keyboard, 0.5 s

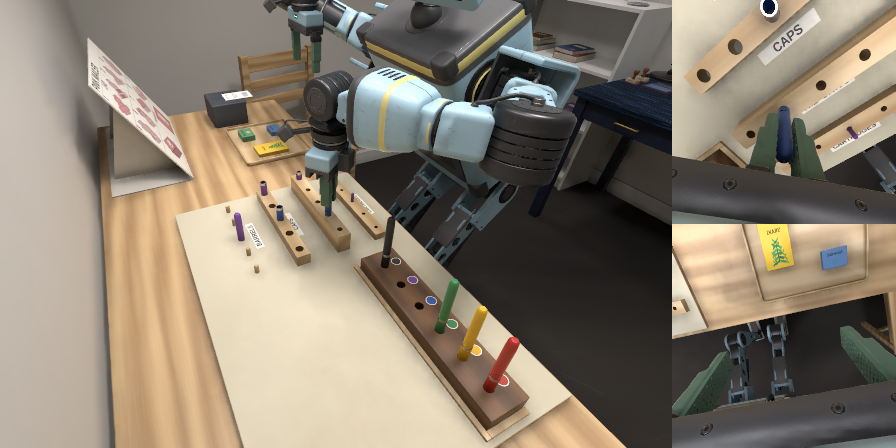R -72 290 1035, 0 100 0, -47 0 88, 110. L -6 437 623, -1 100 0, 39 0 92, 14. Base. Camera 534, 1 63 78, 100 -2 0

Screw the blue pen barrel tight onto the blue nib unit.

L> r4 s1 z15
